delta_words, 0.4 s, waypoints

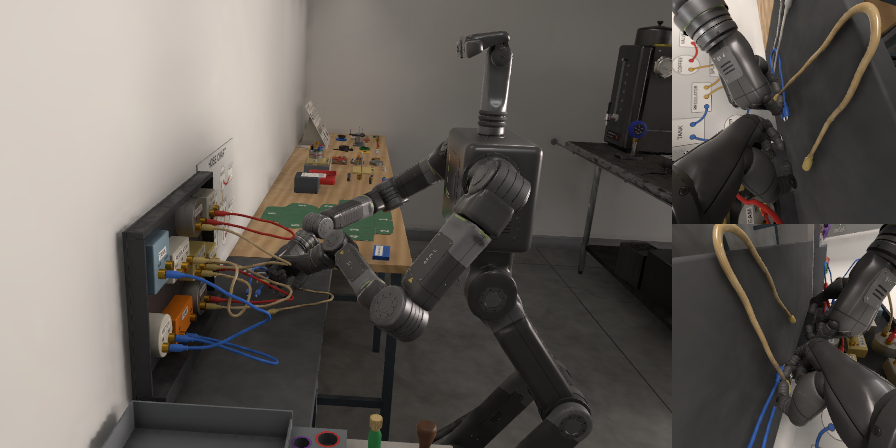R -161 669 1569, -72 69 1, -2 0 -100, 0, tips 17 36 106, 18 56 109, 6 45 63, -10 43 56, -22 41 51. L -130 647 1448, -61 70 -37, 51 0 -86, 9, tips 18 -30 106, 18 -65 108, 6 -43 74, -10 -40 66, -21 -39 60. Base. Camera 1513, 1 29 96, 100 -4 0

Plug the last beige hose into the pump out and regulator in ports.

R right 0t500507497i501492496m500499501r500500500l500500500 L down 28 near 8 ccw 3 tipleft 1 open 1t500500500i500500500m500500500r500500500l500500500 B500500500
